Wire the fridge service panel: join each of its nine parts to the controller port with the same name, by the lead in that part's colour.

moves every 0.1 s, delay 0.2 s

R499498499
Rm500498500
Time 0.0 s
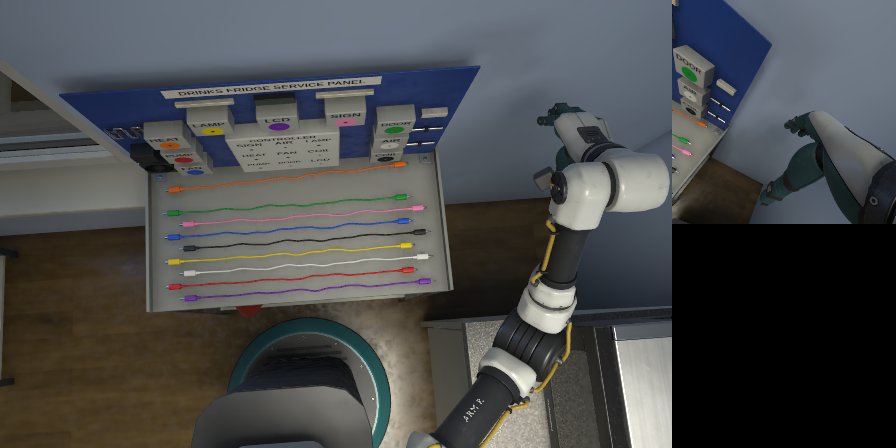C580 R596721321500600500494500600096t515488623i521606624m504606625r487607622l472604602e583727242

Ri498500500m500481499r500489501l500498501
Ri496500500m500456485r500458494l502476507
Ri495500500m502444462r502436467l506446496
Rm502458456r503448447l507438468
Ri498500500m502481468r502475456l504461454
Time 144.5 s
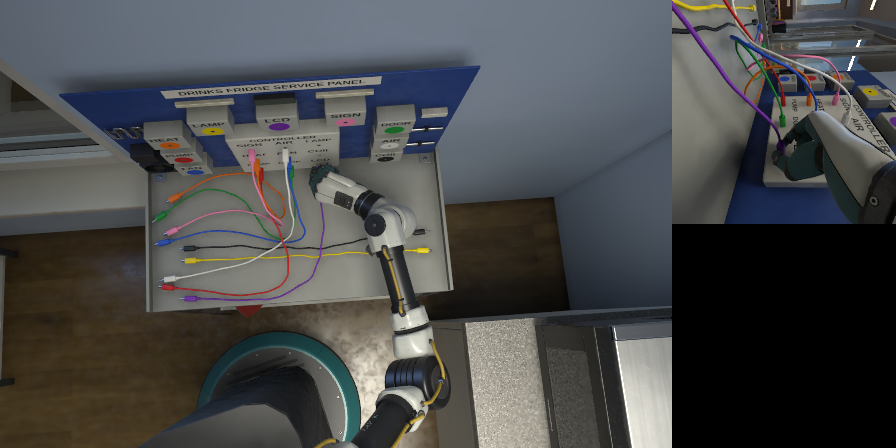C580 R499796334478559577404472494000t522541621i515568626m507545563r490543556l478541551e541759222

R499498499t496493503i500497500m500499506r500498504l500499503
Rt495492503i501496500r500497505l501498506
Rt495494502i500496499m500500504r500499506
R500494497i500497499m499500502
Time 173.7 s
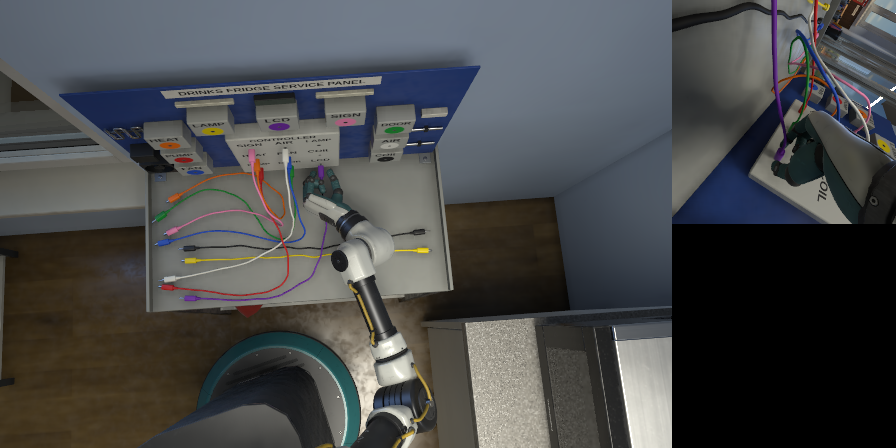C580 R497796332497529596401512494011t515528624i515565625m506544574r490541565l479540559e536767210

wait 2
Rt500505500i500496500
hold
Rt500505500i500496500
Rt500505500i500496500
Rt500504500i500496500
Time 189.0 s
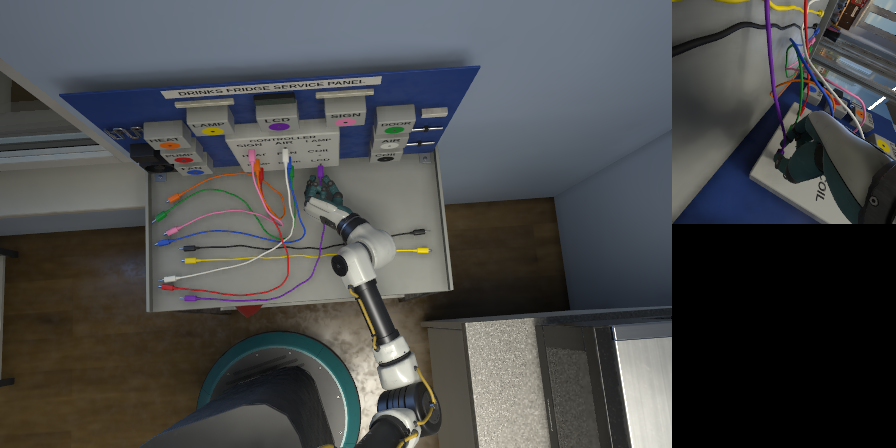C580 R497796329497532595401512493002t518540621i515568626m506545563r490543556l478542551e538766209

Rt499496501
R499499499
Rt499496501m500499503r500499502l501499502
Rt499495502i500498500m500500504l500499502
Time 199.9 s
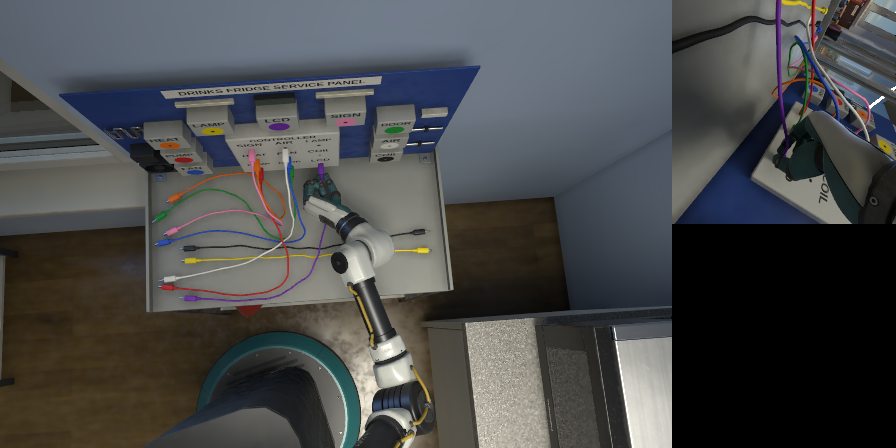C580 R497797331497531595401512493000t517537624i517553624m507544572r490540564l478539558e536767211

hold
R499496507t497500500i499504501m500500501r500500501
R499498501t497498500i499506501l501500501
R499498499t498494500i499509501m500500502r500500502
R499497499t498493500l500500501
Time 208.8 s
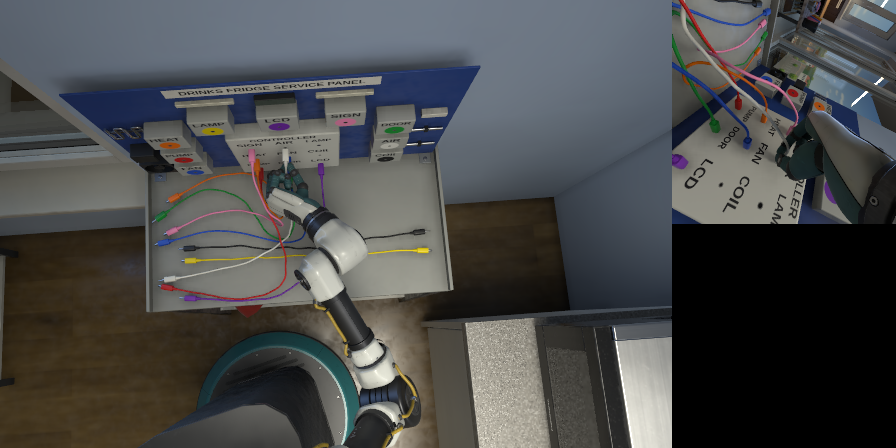C580 R481764328495530595400505494000t515541622i517551623m506544569r490540561l479540556e530770212

R499497507
R499497508t500501500m500499500
R499497508m500500501r499501501l500500501
Ri499502500m500500502
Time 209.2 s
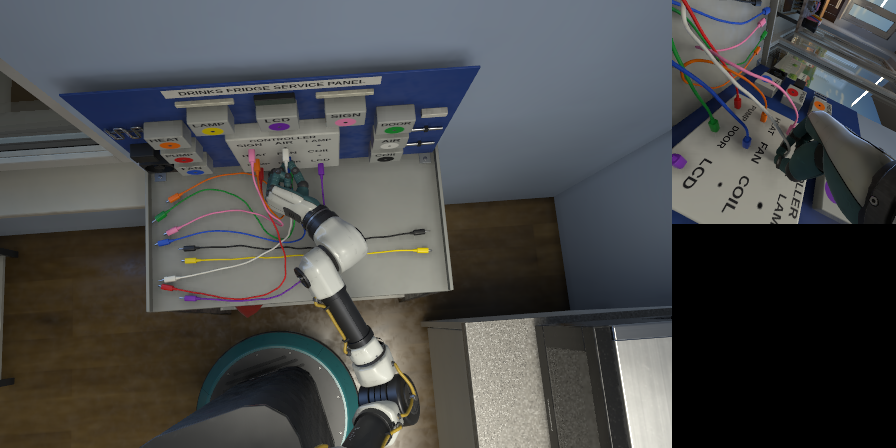C580 R480764328495530595400505493000t515538623i517550624m506544566r491541559l479541553e529770213

Rt500501500i499503501l500499502
Rm500500502r500500501
Rm500500502r500499502
Rt499501500i499504501m500500502l501500501
Rm500500502r500500502l501500501
R498497509t499500500l501500502
R497496510i499504502r500500501
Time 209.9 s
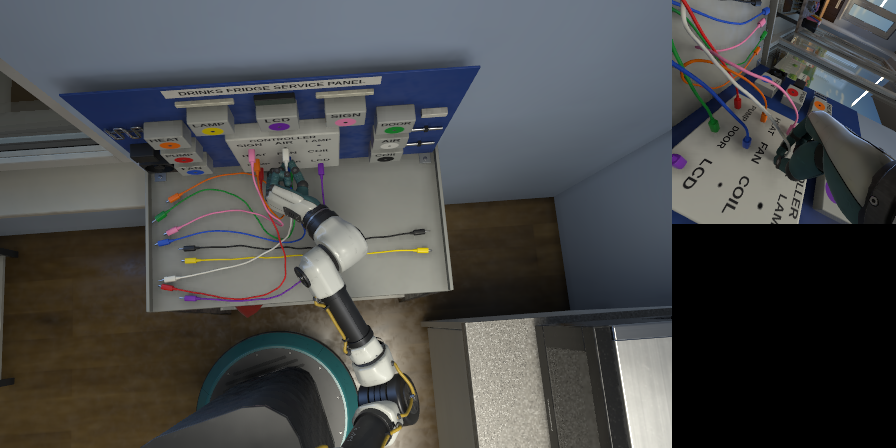C580 R480764328495530595400505493000t515537624i517550623m506544570r490541562l479540556e529770214

R496495510m500500501
R496494506t500501500r500499501
R498493502
R500494500
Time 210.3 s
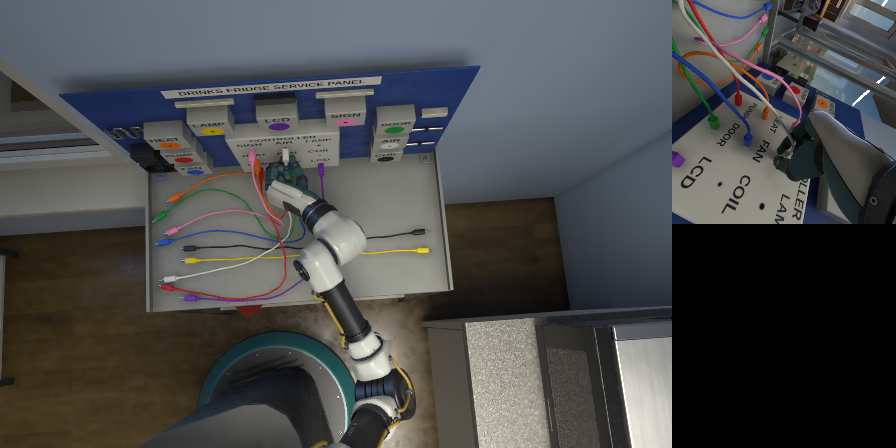C580 R480764331495530595400505494000t515536624i517553625m506544571r490541563l479540557e527770215

hold
R499496500m500500501
R498496499
R497496499
hold
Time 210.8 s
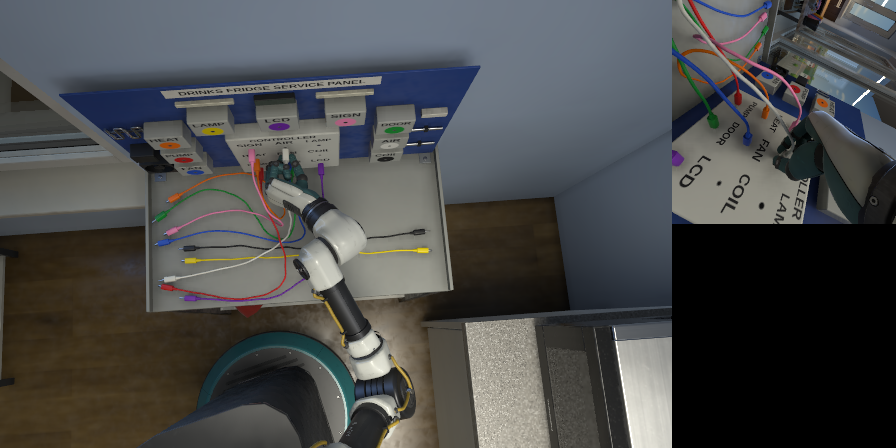C580 R480764332495530595400505494000t516536625i516555626m506544572r490540564l479540558e527770216

R499496499
R499496499
hold
hold
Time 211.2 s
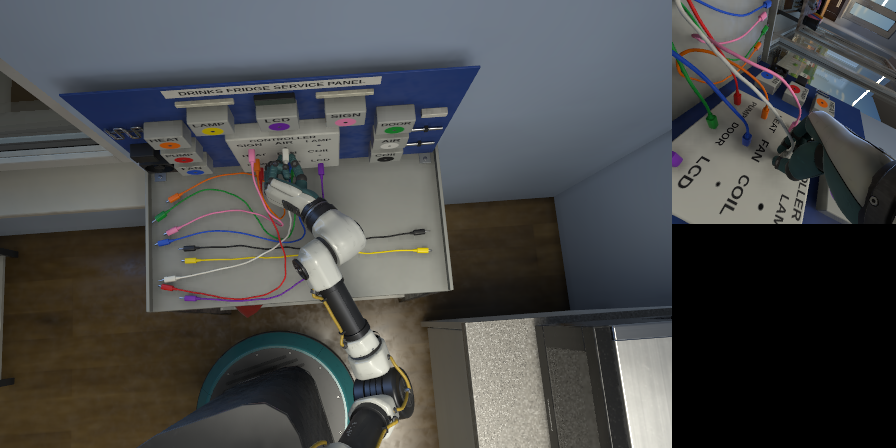C580 R480764332496530595400505494000t517535625i516555626m506544572r490540564l479540558e527770216

R500498498t499501500i500499500
R501499497t499500500i500501500
R501499496t500498500i500502500
R500498494t500495500i499504500
R500497492t500492500i499508499
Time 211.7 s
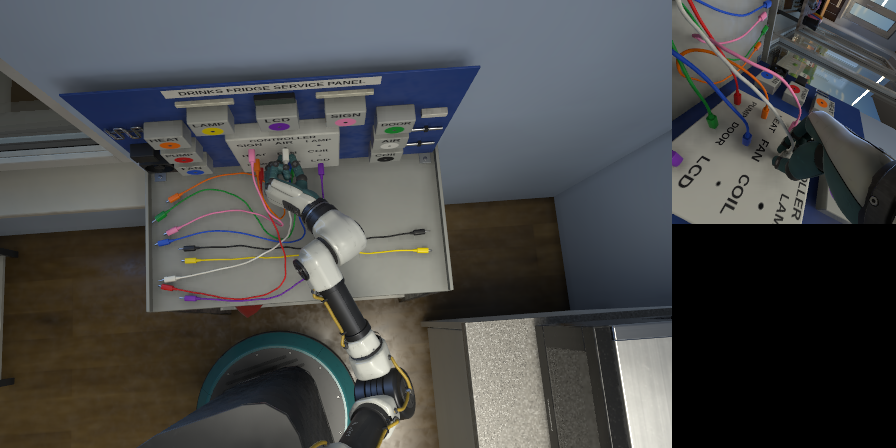C580 R480764331495530595400505494000t517535625i516556626m506544572r490540564l479540558e527770215

R500498492t499495500i499507499m500500501r500500501l500500501
R499498495r500500502
R499498498i500502500m500500501
R499499499l500499501
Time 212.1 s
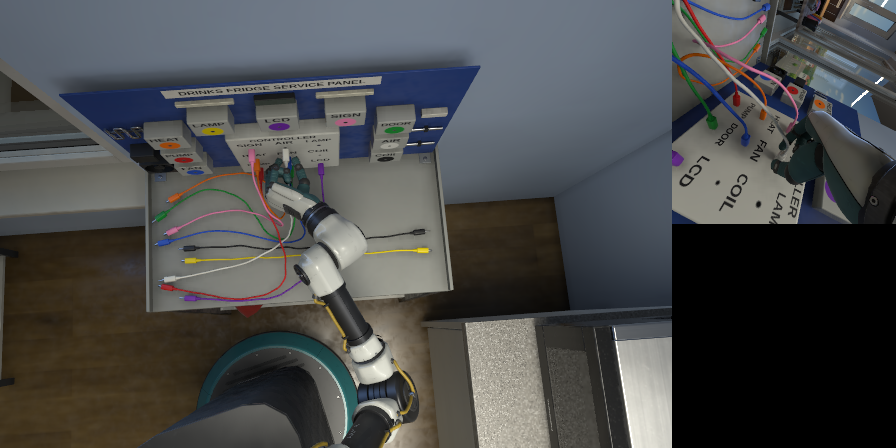C580 R480763329495529595400505494010t516529625i516563625m506544573r490540564l479540558e529769214

R499499499i499499500m500500501
Ri499499500
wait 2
R499497499t499507499i500496500
hold
R499497499i501495500
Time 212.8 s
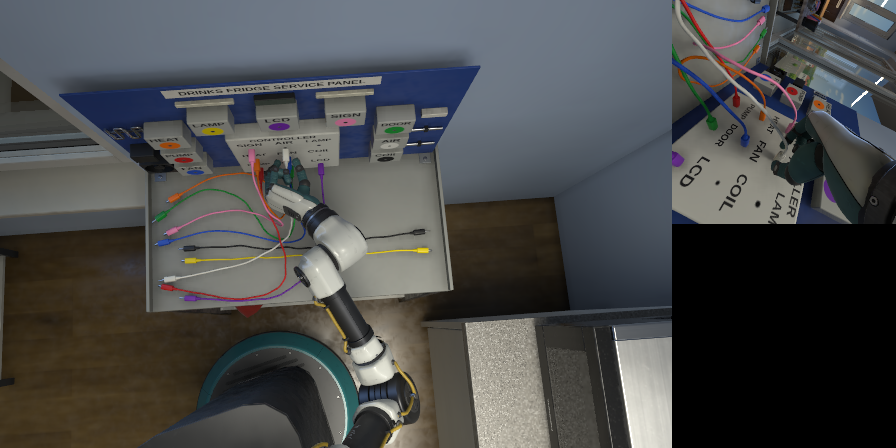C580 R480763329495530595400505494011t516528625i515565625m506544574r490540566l478539559e529769214

Rt500504500i501495500
R499498499
Rt501506498i501493498
Rt503521491i504478490m500500497r500501498l501501498
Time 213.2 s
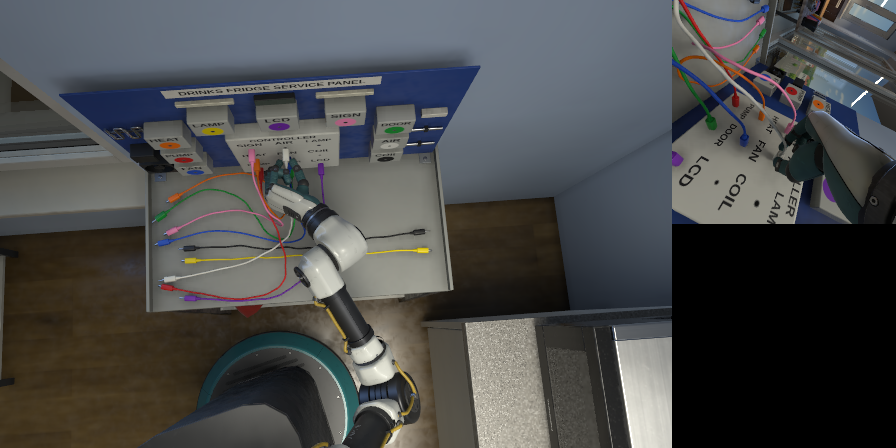C580 R480763329495530595400505494003t515534624i516560626m506544574r490540566l478539559e529769214

Rt505534482i507466481r500500497
Rt504534482i505467480m500500497l501500497
Rt503526486i502473484m500500497r500500497l500500498
R499495501t505529484i505470481m500500497r500500497l500500498
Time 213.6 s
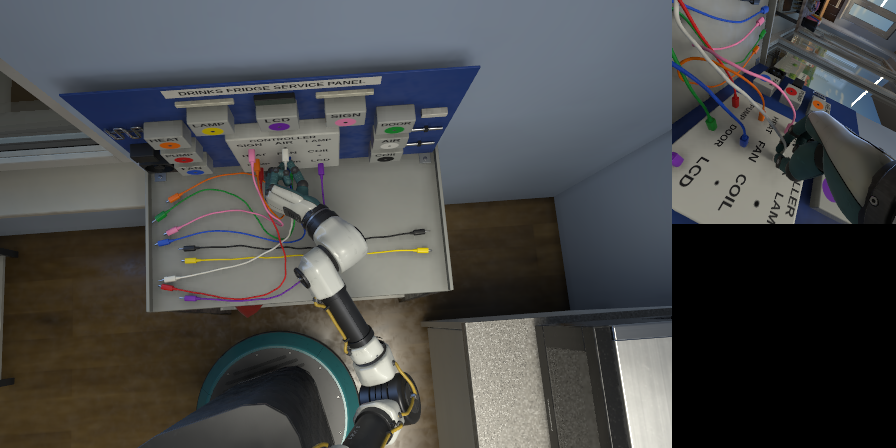C580 R480763328495530595400505494000t516541622i520554624m506544572r490541564l479540558e530769213

Rt506530483i506468480m500500497r500500497l500500498
Rt505531482i506467479m500500497r500500497l501501498
R498495503t506531482m500500497l501501498
R498495504i507466479m500500497r500501497l500501498
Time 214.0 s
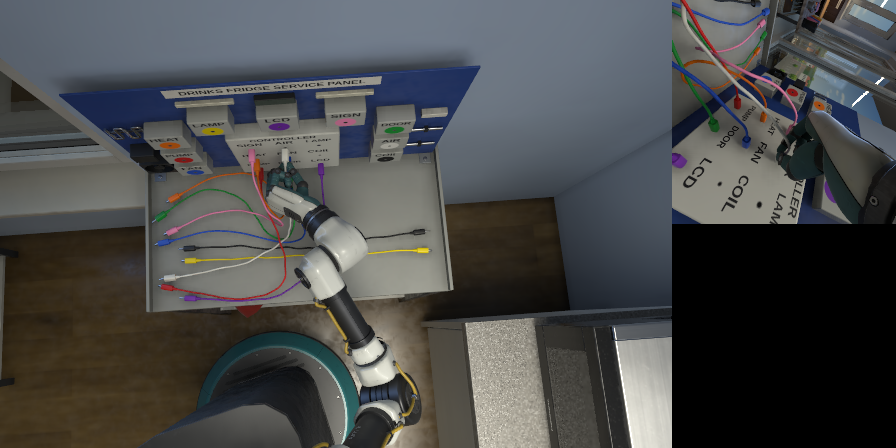C580 R481764328495531595400505493000t515543621i517554624m506544569r490540561l479540555e530769213

R498495506
R498495508t506532481i507466478m500500497l500500498
R498494509
R497493511m500501498r499501499l500501499
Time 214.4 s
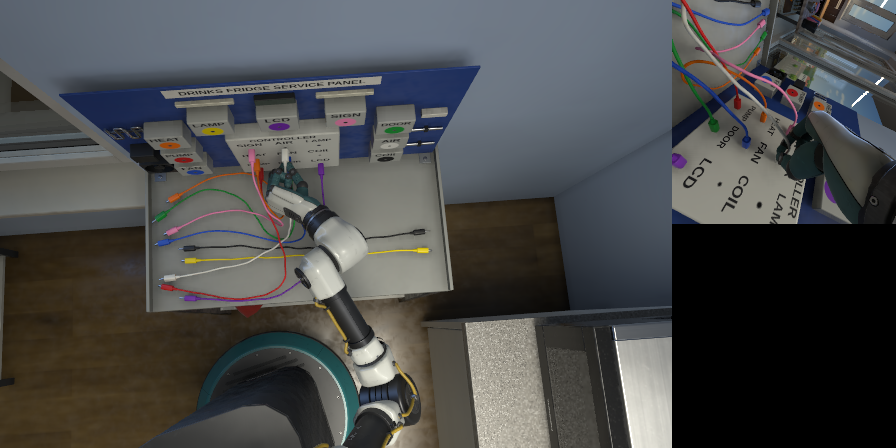C580 R481764328495531595400505493000t514544621i518551624m506544565r490541558l479541553e530769213

R498494511502500500500t501494503i499501502m500499511r500499509l500498508
R499494511
Ri499501502
R498493510i499500500
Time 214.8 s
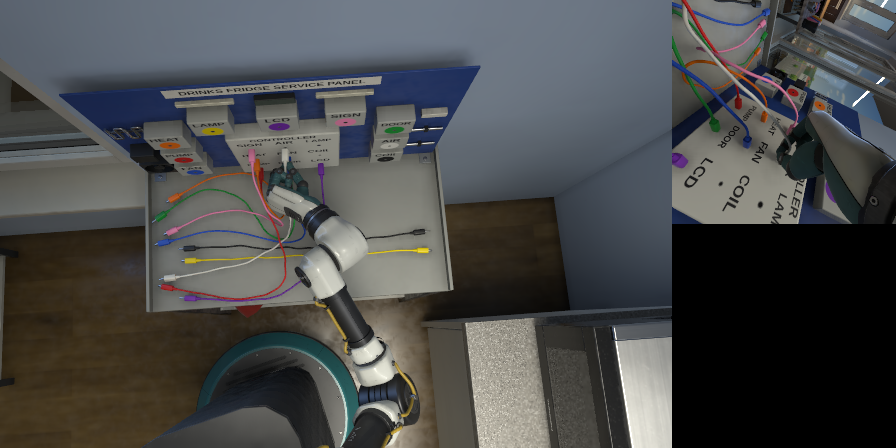C580 R481764328495531595400505493000t514543622i517550624m507544565r490541558l478541553e529769214

Ri500499500
Rt502518495i502488495m500500499r500501499l500501499
R497491502t505534485i505475485m500500497r500500497l501500497
Rt507545476i508465475l501501497
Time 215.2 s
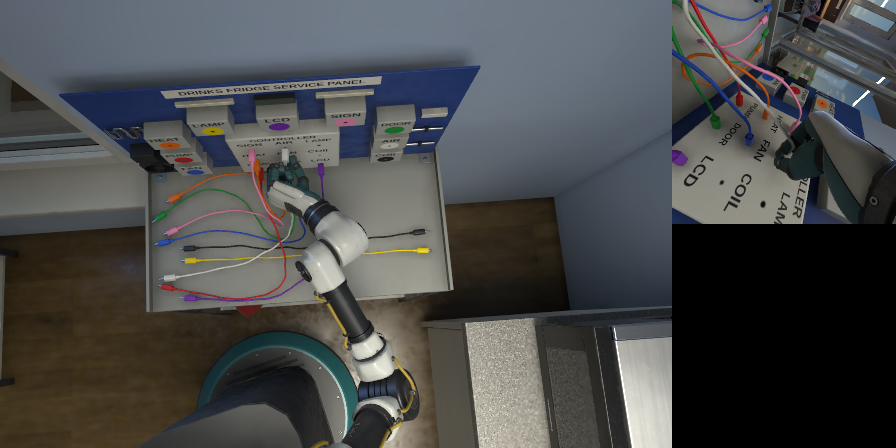C580 R481764330495531595400505493000t514536625i517547624m507543574r490540566l478539560e529769215

Rt508544475i508465474m500500497r500500497
R499498499500500500500i508467475m500500497r500500497l501500497
Ri507468476m500500497l500500498
Rm500500497r500500497l500500498
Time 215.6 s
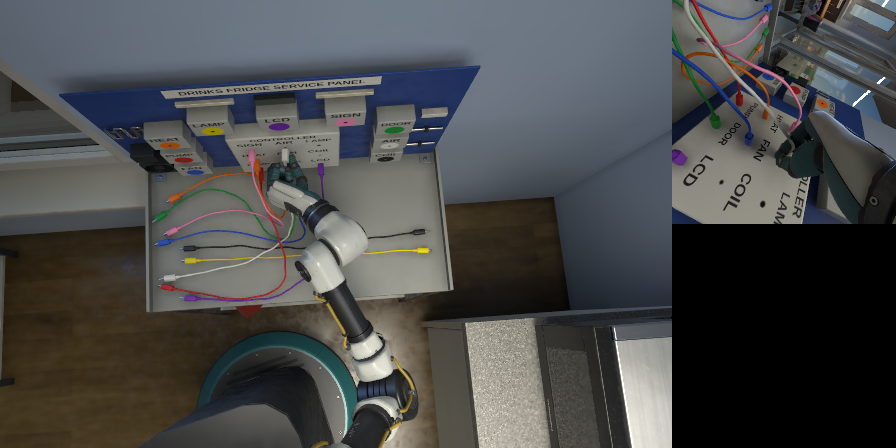C580 R481764331495530595400505494000t511539624i518543623m507543571r490540563l479540557e528769215

Rt511538478i504482485m500500497r500500497l500500498
Rm500500497l500501498
Rm500500497r500501497l500501498
R494496497m500500497l500501498
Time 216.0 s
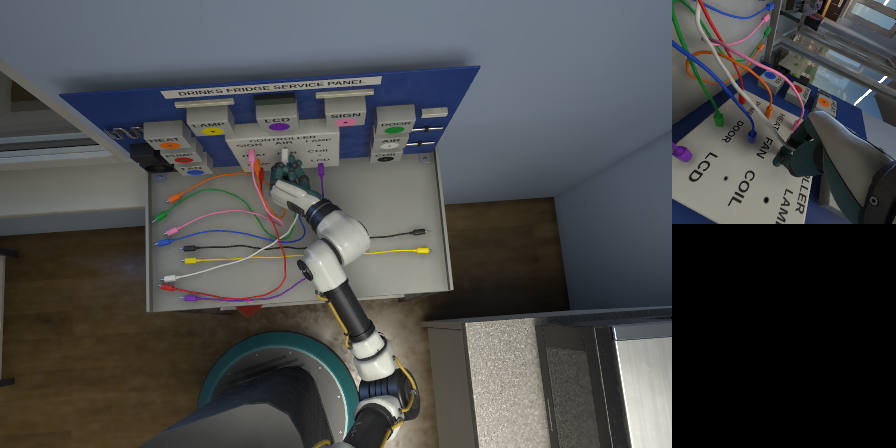C580 R482765331496531595400506494000t510545622i520530616m507544569r491540560l479540554e529769215

Rm500500497
Rr499501499l500501499
Rm500501498
Rr499502499
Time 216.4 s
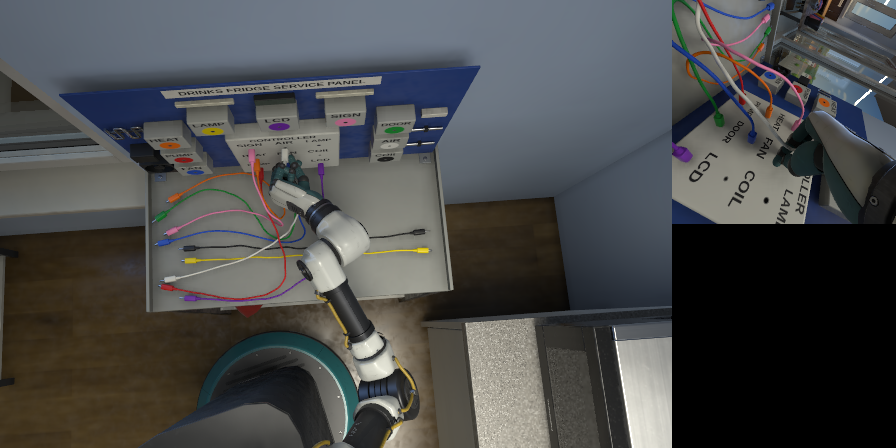C580 R482765331496531595400506494000t510545622i520531616m507544565r491541557l479541552e528769215

hold
hold
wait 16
R492497497501499501500t510535480i504484487
R491498496502498501500t508523488i501495496m500499503r500499502l500500501
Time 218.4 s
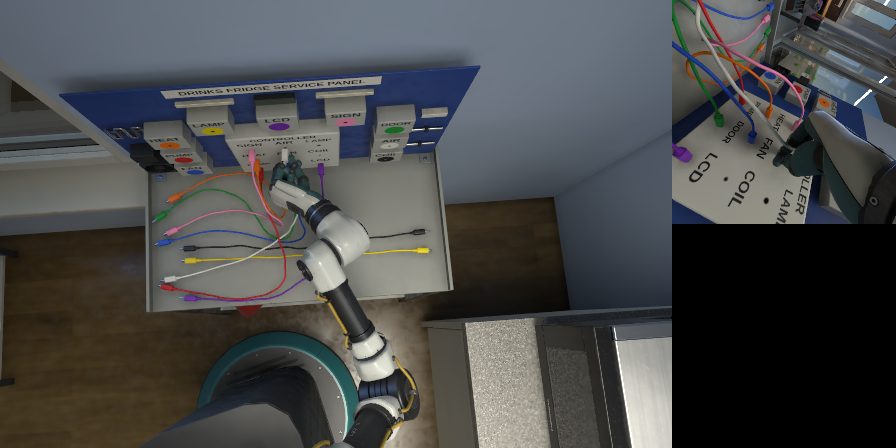C580 R482765331496531595400506494000t510545622i520531616m506545563r490543556l478542551e528769215

R490498495t506501498i497518506m500498507r500498506l501498505
R490497495t506486501i495533509m500499507r501497507l500499505
R490496495t506484502i494537510m500500507r500499507l500499504
R492496497t508486502i494537509m500501508
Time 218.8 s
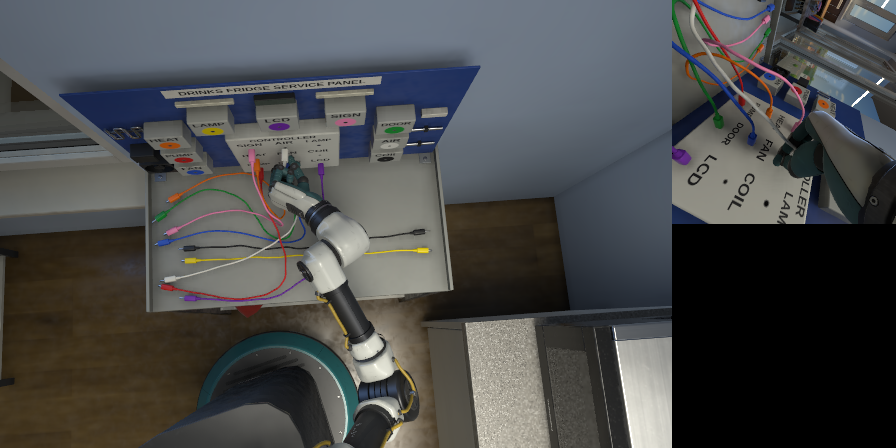C580 R481766330495529595400505493000t509542623i520533615m507543567r490541560l479540554e528770214

R497496498t505491501i498512502m500500505r500500502l500500502
R500496499t503496500i500499500r500500502
R501494499t499501500m500500499
R500494499t498504500l501500501
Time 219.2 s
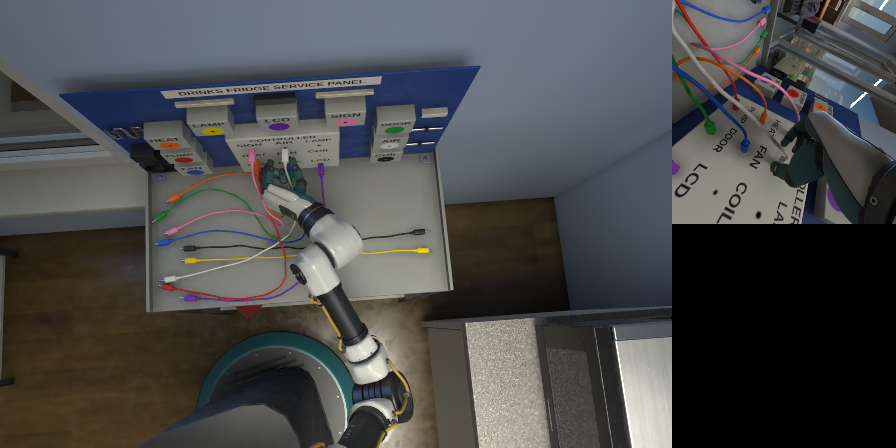C580 R478764329494529596400505492016t517525625i515569625m507544575r490540565l478540557e527770214

R499493499
R498495499
R498495499l500499501
hold
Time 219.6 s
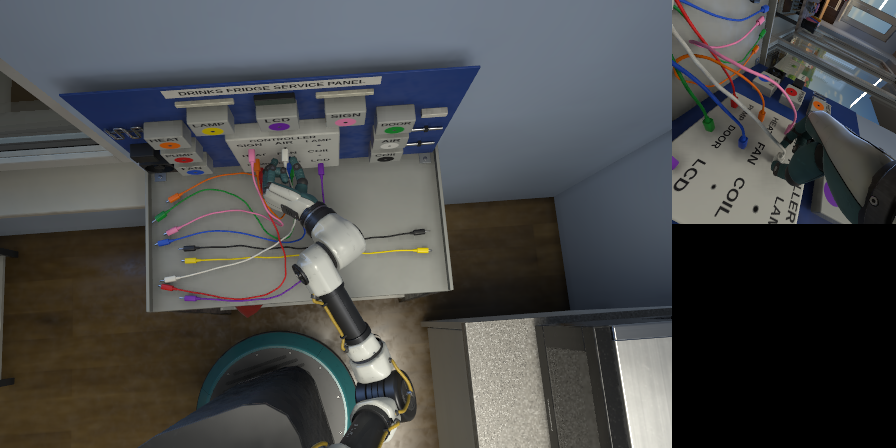C580 R479763329494529595400505492011t516528625i515565625m507544574r490540566l479540558e528770214

R499497499
hold
hold
hold
hold
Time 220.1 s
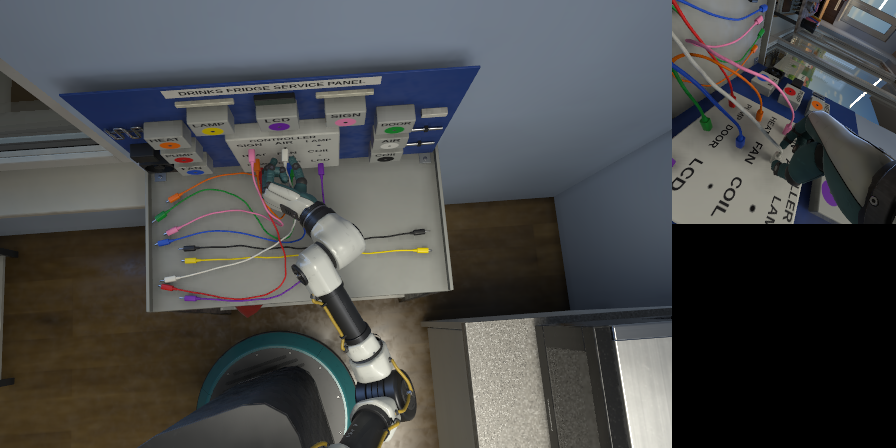C580 R479762329494529595400505492011t515529625i515565625m507544574r490540566l478539559e528770215

hold
R498498500
hold
hold
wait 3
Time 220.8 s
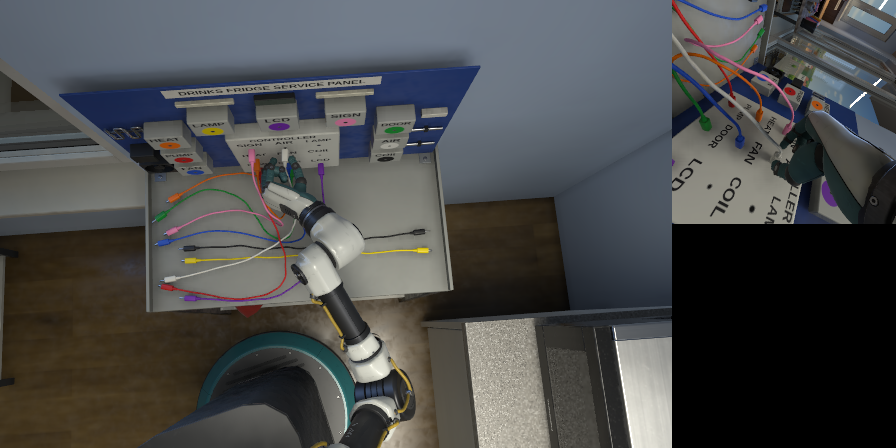C580 R479762329494529595400505492011t515529625i515565625m507544574r490540566l478539559e527770215

hold
hold
hold
hold
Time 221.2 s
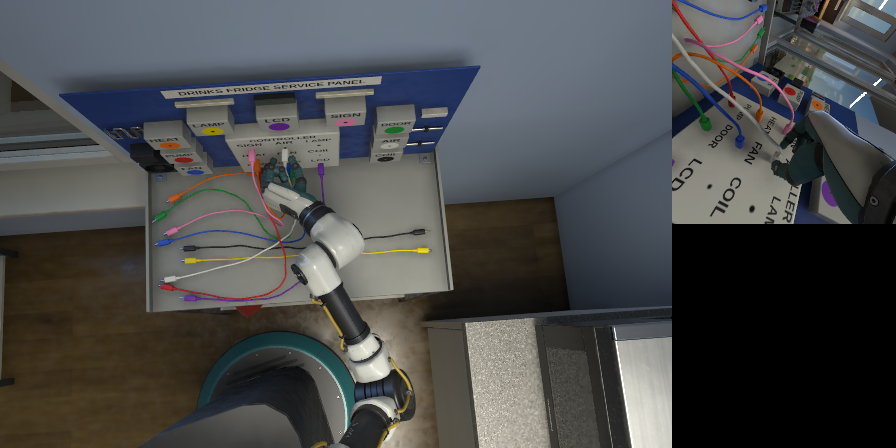C580 R479762329494529595400505492011t515529625i515565625m507544574r490540566l478539559e527770215

R499499501498503500500
R500500502496506500500
R501499503495506499500
R501499502496505499500
R500498501497503500500
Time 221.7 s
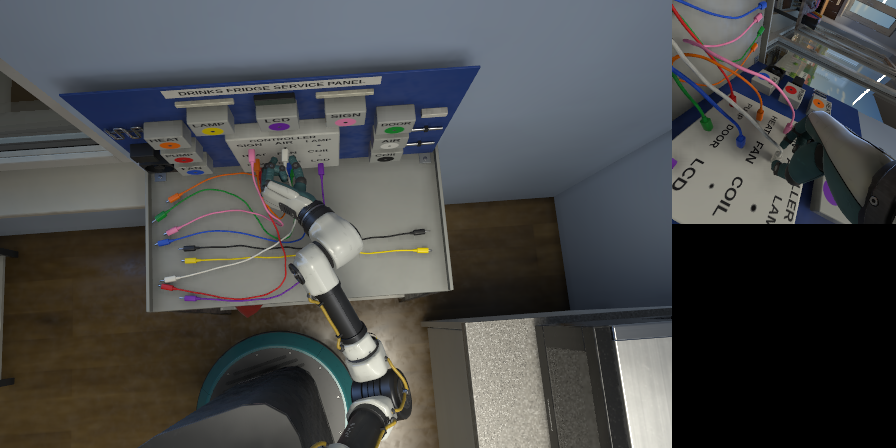C580 R479762330496531595400505495011t515529625i515565625m507544574r490540566l478539559e525771215

hold
hold
hold
Rt499506500i500496500
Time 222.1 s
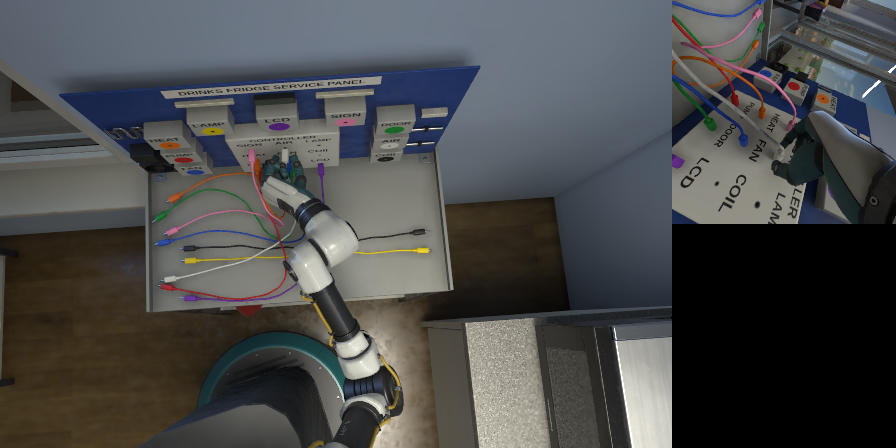C580 R480762331502536593400505500011t515529625i515565625m507544574r490540566l478539559e522771217

R499499499
Rt500506500i501495500
Rt500506500i500495500
Rt500501499i500495500
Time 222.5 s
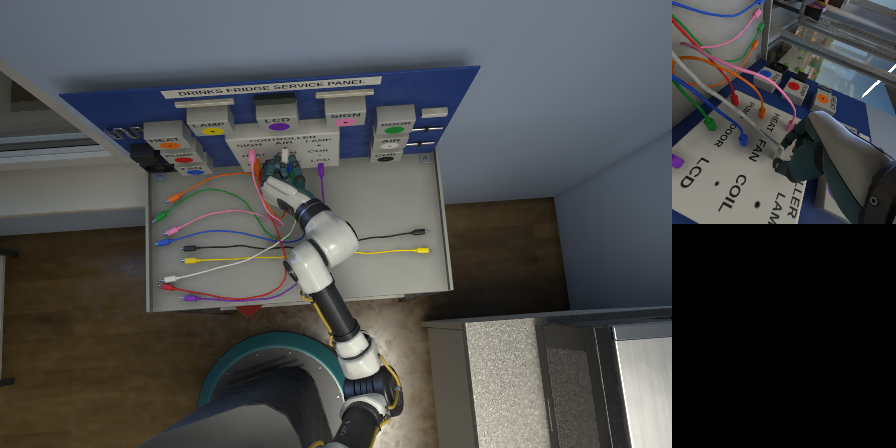C580 R480762331502536593400505500004t515533625i515561625m507544574r490540566l478539559e522771216

Rt500503499i500499500
Rt502518493i503484493m500500499r500500498l501500499
Rt504533485i506471484m500500497r500500497l501500497
Rt506542477i508462476
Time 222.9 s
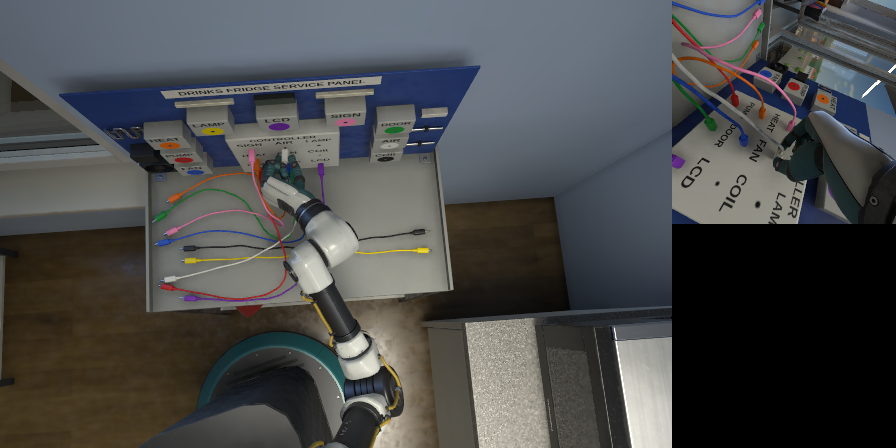C580 R480762331502536593400505500002t515534625i516559626m507544574r490540566l478539559e522771216

R499498499i508463477m500500497r500500497
Rt506540477m500500497r500500497l501500498
Rm500500497l501501498
Rm500500497r500500497l500500498
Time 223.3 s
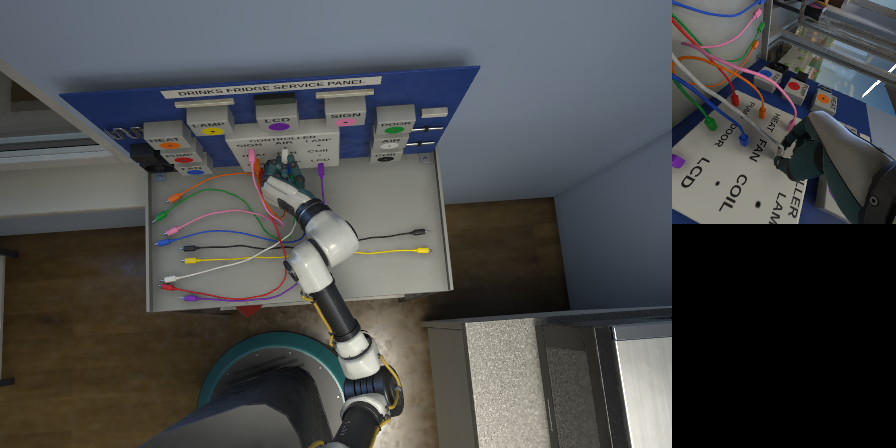C580 R480762331502536593400505500000t515537624i516557625m507544571r490540563l479539556e522771216

Rt506539478m500500497r500500497l500500498
hold
Rm500500497r500501497l500501498
hold
R499498499501500500500m500500497
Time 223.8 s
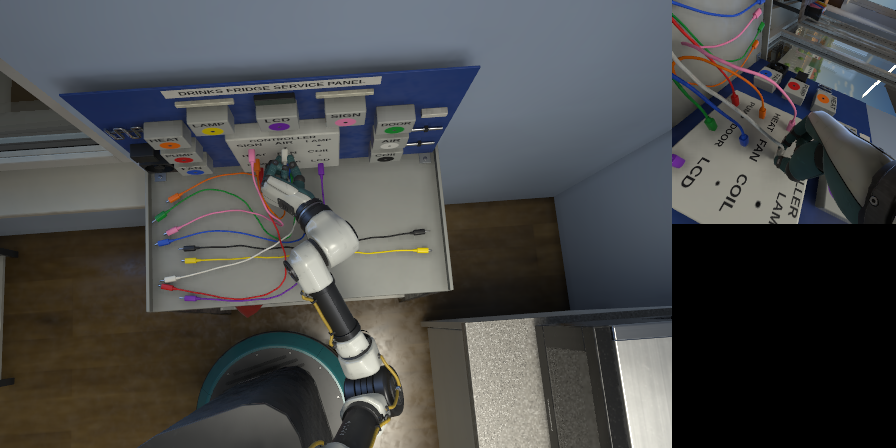C580 R480762331502536593400505500000t515537624i516558625m507544566r490540559l479540553e522771216

R500500498504496500500
R502501498507493500500m500501498r499501499l500501499
R502501500506494500500
R500499503
R499498505t507539478r500502499
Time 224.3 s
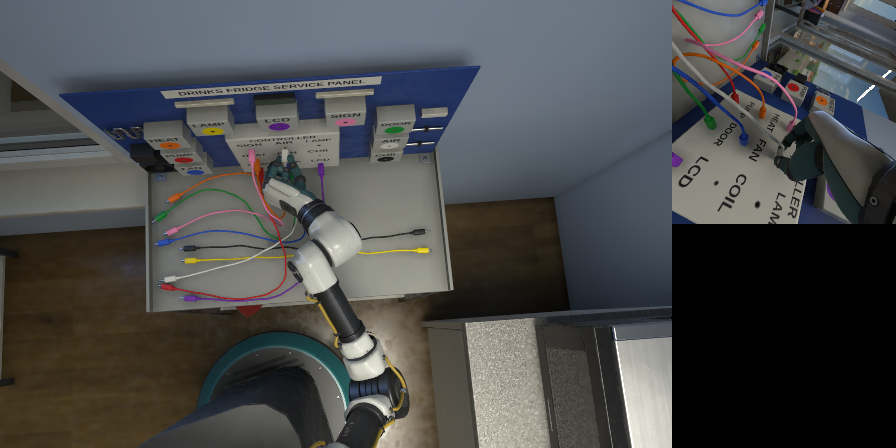C580 R480763331498531595400505496000t515537624i516558625m507544563r490541557l479541552e526770215

R499498507
R499497508497500499500
R500496509495500499500
R501498509499497500500
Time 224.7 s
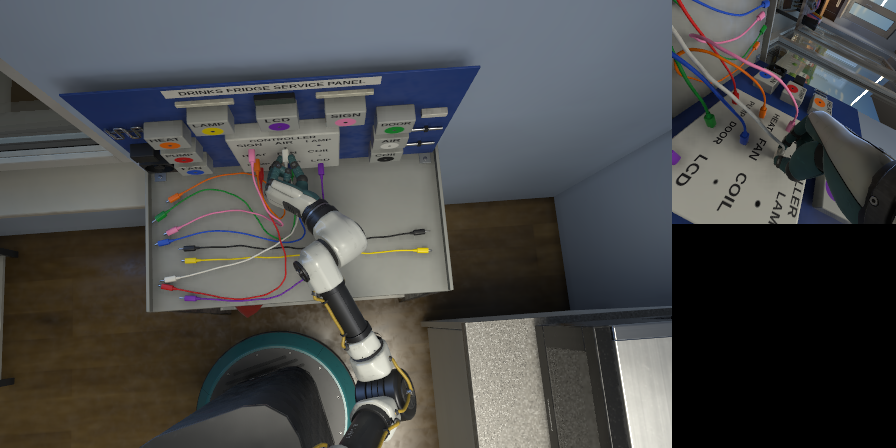C580 R480763331495529596400505494000t515537624i516558625m507545562r490543556l478541551e528769216

R501501508504496500500
R500502507507499500500
R498502507507504500500
R496500507502506500500
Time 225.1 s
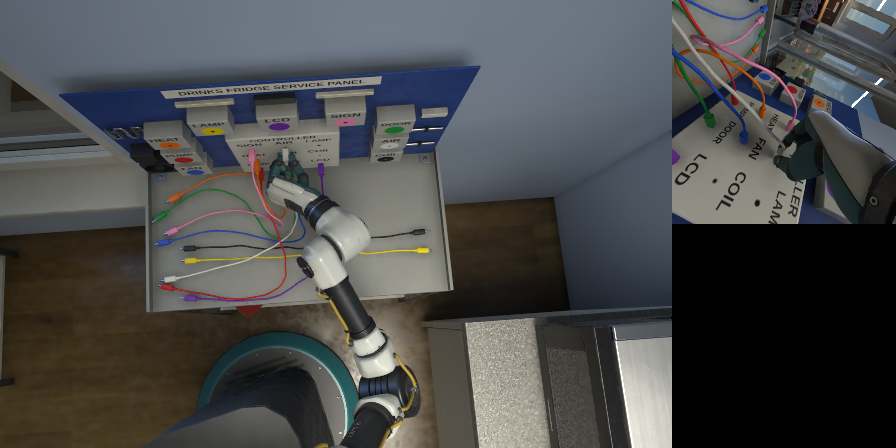C580 R480762331493532595401505491000t516537624i516558625m507545562r490543556l478541551e530768218

R496498507498505500500
R498497507497502500500
R500498507499499499500
R500498507500498499500
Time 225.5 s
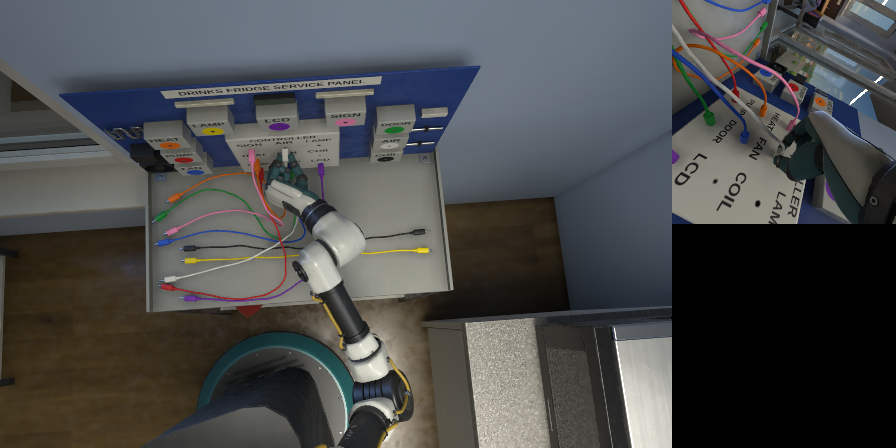C580 R480763331496527596400505495000t516537624i516558625m507545562r490543556l478541551e526770216

hold
hold
R499497509497499500500
R500496510495498499500
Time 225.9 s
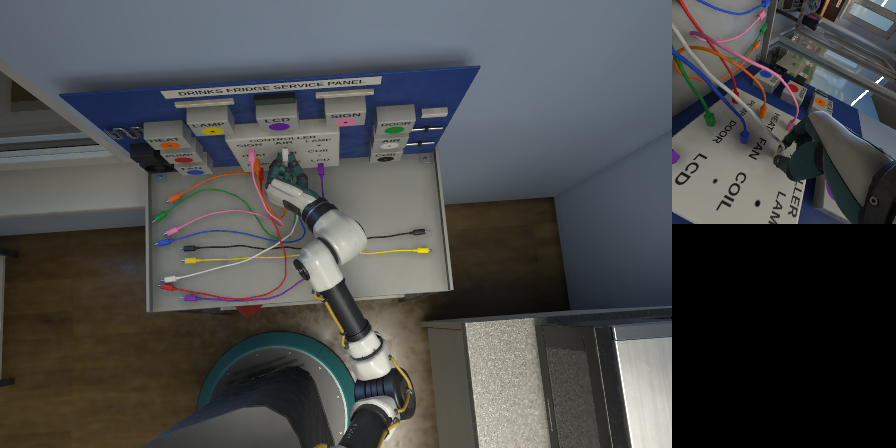C580 R480763331495529596400505494000t516537624i516558625m507545562r490543556l478541551e527769217

R502497510498495500500
R502500507504494500500
R501502505508499500500
R498502505508504500500
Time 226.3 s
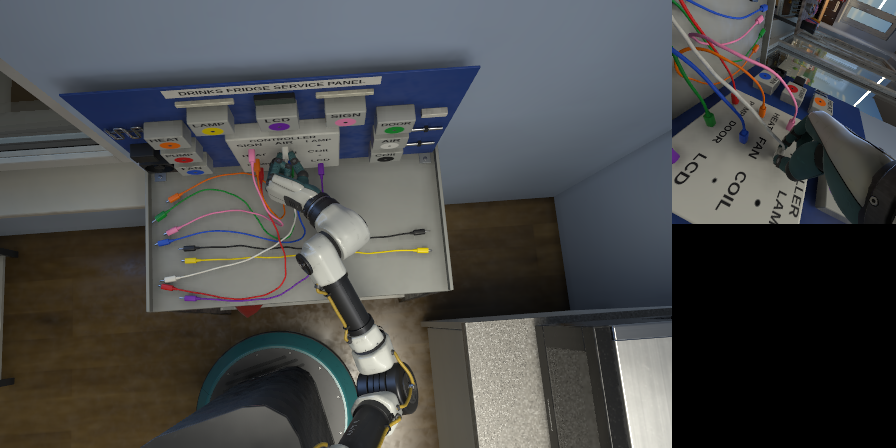C580 R480762332493533594401505491000t516537624i516558625m507545562r490543556l478541551e529767219

R496500506503507500500
R497498506497506500500
R498497506496502500500
R499498506498499500500
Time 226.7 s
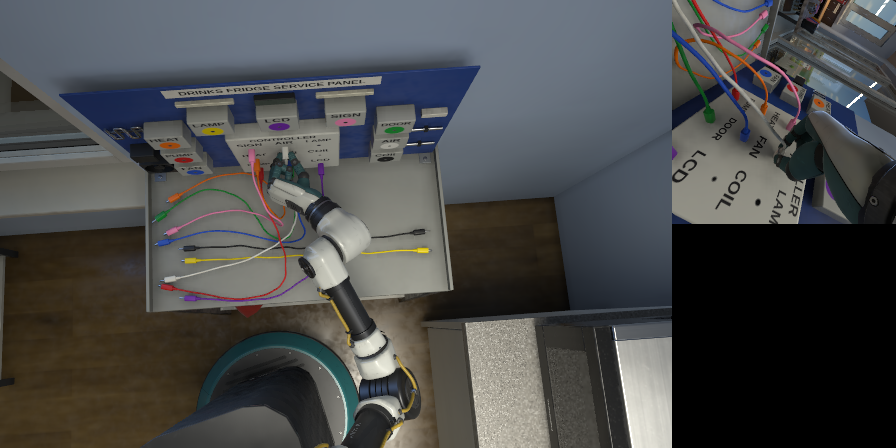C580 R481763332493525596400505492000t516538623i516559625m507545562r490543556l478541551e529769216

R500498506500498500500
hold
hold
hold
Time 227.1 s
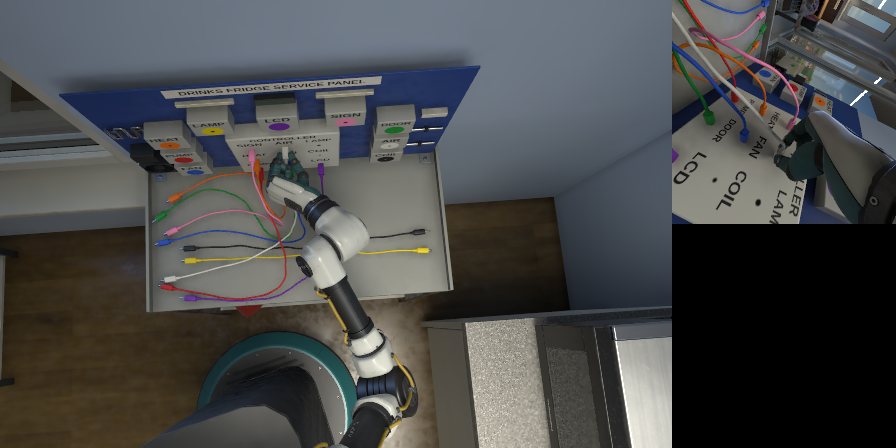C580 R481762332494529595400504492000t516538623i516559625m507545562r490543556l478541551e529768218

R499499503
R499500500
R498500498
R498500497
R498499496
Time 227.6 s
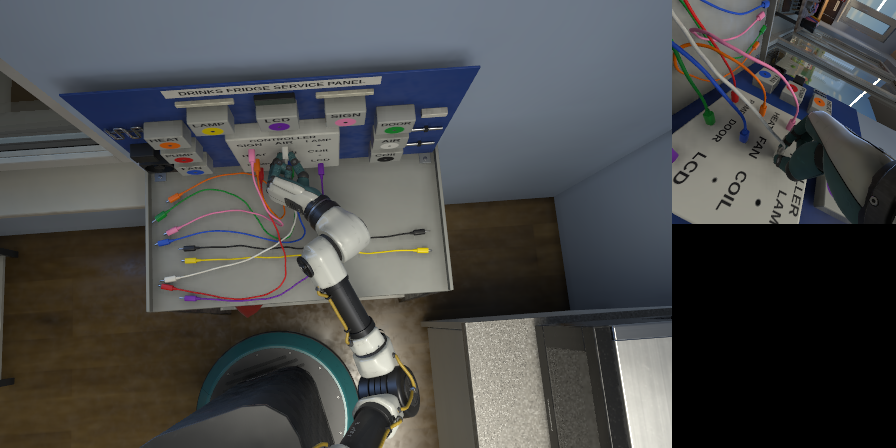C580 R481762332493529596400505492000t516538623i516559625m507545562r490543556l478541551e529768217

hold
hold
hold
hold
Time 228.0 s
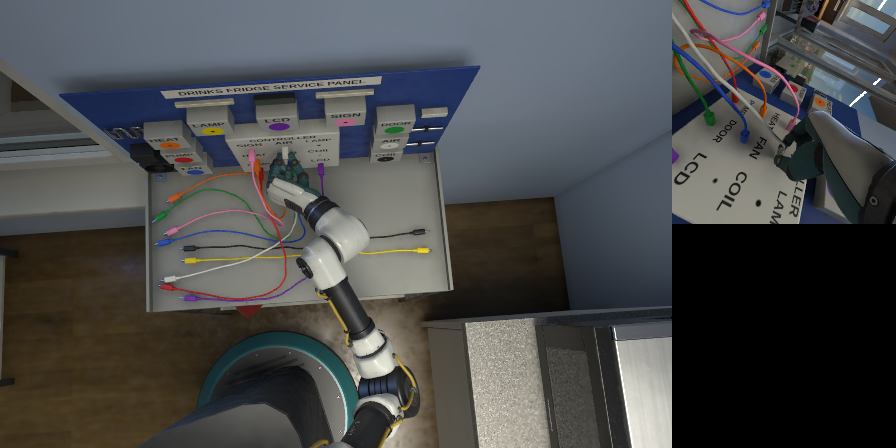C580 R480763332494529596400505492000t515538624i516559625m507545562r490543556l478541551e529769216

R499499496t502521492i504479491
Rt501500500i500499500
Rt500498500i499502500
Rt502496500i495505500
Rt502493500i498506500m500499503r500499502l500499501
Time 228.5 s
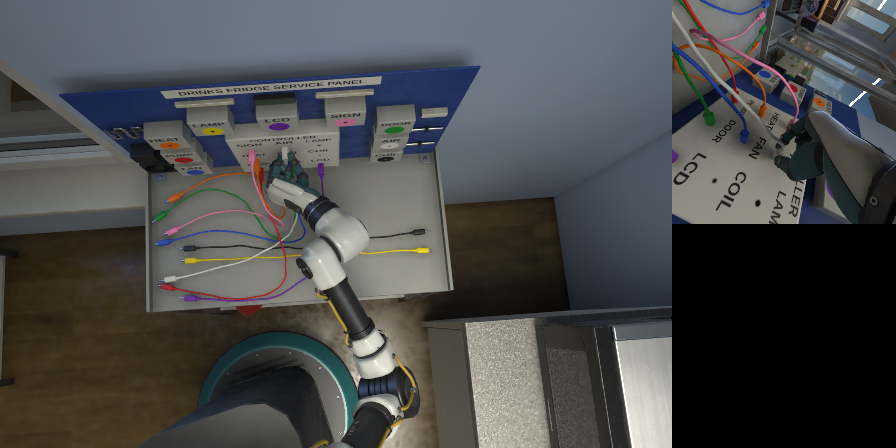C580 R480762332494529596400504492000t514538624i521558625m507545562r490543556l478541551e529769216

R499498499500500499500t501493500i497506500m500499506r500497503l501497503
Rt500495500i498501500m499500507r500498506l501498505
Rt500499500m499500506r500499504l500499503
Ri500498500m500501504l500500502
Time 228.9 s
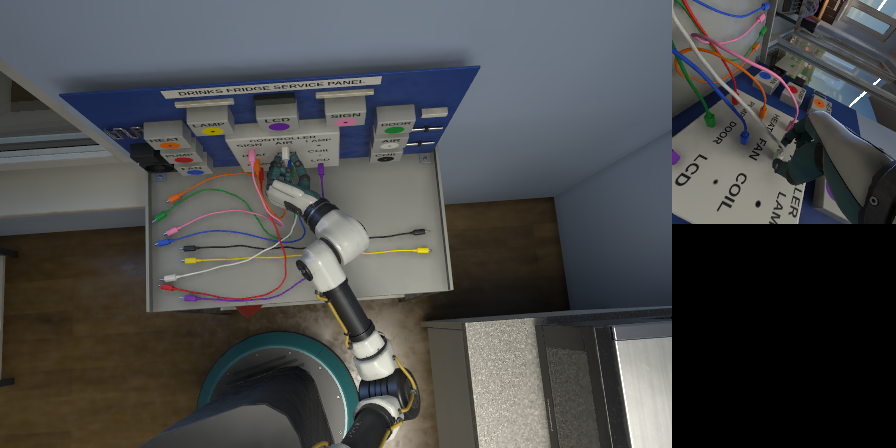C580 R480763331494529596400505492008t515532624i517564626m507544564r490542557l478541552e529769216

Rm500500502r500500502l500501503
R499495495m500500502
R500489488r500500502
R502485479499503501500m500500502r500500502l500500502
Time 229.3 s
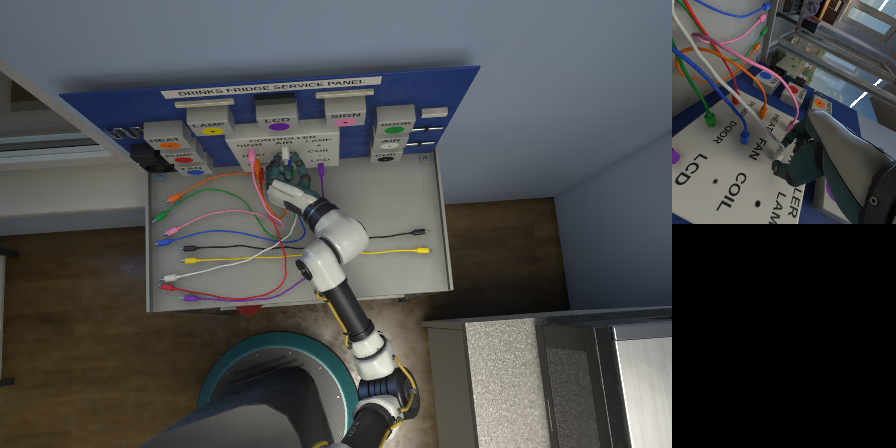C580 R480763331494529596400505492011t515529624i515565626m506544571r490541562l478539556e529769216

R505484473497510503500r500500502
R512488470496518505500m500500502r500500502
R522497470494525507500l501499501
R532510472493528507500
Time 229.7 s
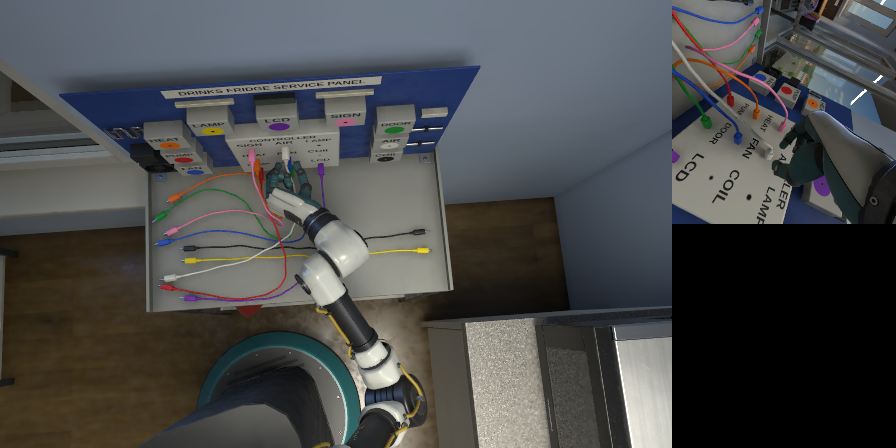C580 R482758324498531595400504497010t515529624i515565626m506544573r490541564l478540559e532769211

R540521477493530507500
R545529482493531505500
R548537486492531505500
R550541489492531504500
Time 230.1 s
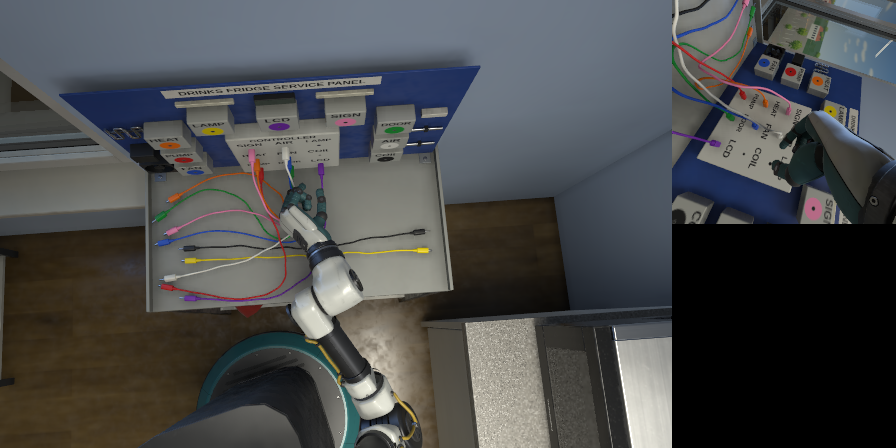C580 R495761313528540587405495532010t515529624i515564626m506544574r490540566l479539560e530773197

R552543491493530503500
R553542493494529503500
R554542495495529503500
R554542497495529503500
